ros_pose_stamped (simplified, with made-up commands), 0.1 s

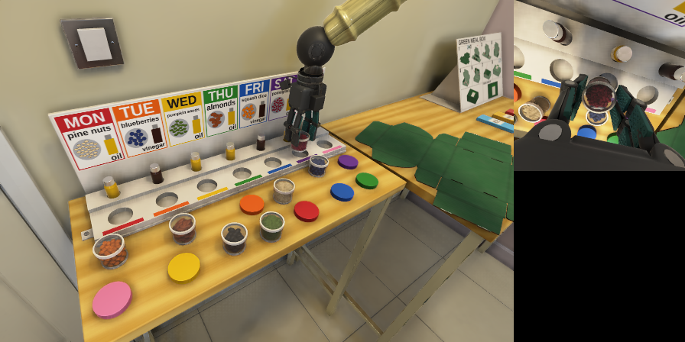R 727 -277 952, -1 1 -100, -26 -97 -1, 50. Base. Camera 389 299 1328, 51 -60 -62, -73 -68 5
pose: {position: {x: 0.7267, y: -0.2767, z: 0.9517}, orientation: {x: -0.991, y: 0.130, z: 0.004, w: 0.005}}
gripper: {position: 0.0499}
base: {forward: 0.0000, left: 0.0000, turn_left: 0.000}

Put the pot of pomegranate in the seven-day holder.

pose: {position: {x: 0.7270, y: -0.2913, z: 0.9401}, orientation: {x: -0.991, y: 0.131, z: 0.003, w: 0.002}}
gripper: {position: 0.0469}
base: {forward: 0.0002, left: 0.0000, turn_left: 0.000}
